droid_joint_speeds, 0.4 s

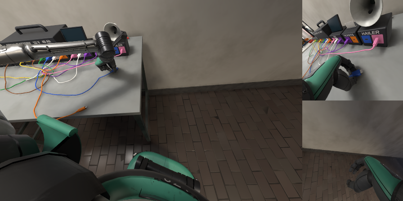R joints 149 84 -83 113 -90 110 -139, 394 -386 359, 1 1 -100, 96 -27 0, 24, tips 15 27 124, 24 66 125, 6 66 125, -10 40 66, -21 39 59. L joints 119 76 -119 115 51 -89 121, 500 415 13, 12 0 -99, -26 -97 -3, 10, tips 15 -36 122, 23 -63 124, 6 -60 123, -10 -40 60, -21 -40 54. Torso joints 174. Base. Head 21 46. Camera 164 29 383, 48 25 -84, 35 -93 -8

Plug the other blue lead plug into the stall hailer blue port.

[0.00, 0.00, 0.00, 0.00, 0.00, 0.00, 0.00, 0.75, 0.000, 0.000, 0.000, 0.000, 0.000, 0.000, 0.000, 0.000, 0.000, 0.000, 0.000, 0.000, 0.000, 0.000, 0.000, 0.02, -0.05, 0.05, -0.02, 0.08, -0.13, 0.11, 1.00, 0.000, -0.003, 0.000, -0.001, 0.003, 0.000, 0.000, 0.000, 0.000, 0.000, -0.003, -0.006, -0.001, 0.001, -0.003, 0.000, 0.000, 0.000, 0.000, 0.00, 0.00]
